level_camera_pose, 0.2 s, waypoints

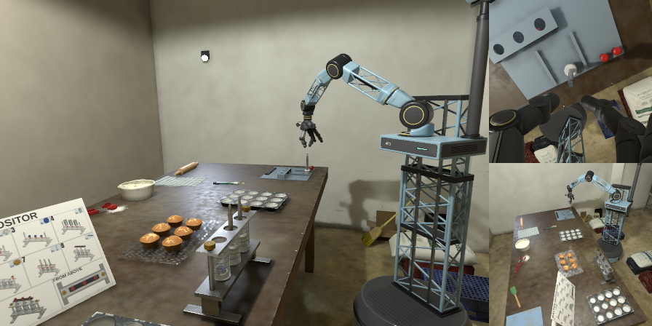R 448 339 2288, 0 100 1, 77 0 64, 30, tips 0 -28 175, 30 123 159, 0 25 178, -30 124 157. Base. Camera 566, -1 20 98, 100 3 0
R612585822500600501577500564030t500500500i500500500m500500500r500500500 B500500500

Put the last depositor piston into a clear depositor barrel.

R612590823500600501577499564030i500502498
